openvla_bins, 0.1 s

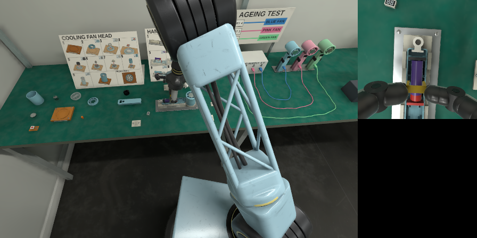R -44 -124 945, -21 54 81, -9 -84 54, 19, tips 0 -24 158, 30 111 168, 0 19 160, -30 111 167. Camera 796, 0 -55 -83

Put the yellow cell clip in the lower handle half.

127 128 129 128 128 128 7 128 128 128 128 128 128 128 128 128 128 128 128
